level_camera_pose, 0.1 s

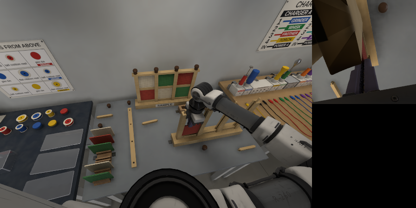R 178 562 364, -1 100 -2, 20 -1 -98, 4. Base. Head 14 48. Camera 1453, 0 74 67, 100 0 0
R544640341499600498520499402004 B500500500 E500500

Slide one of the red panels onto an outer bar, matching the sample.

R544642341499600499520499402000
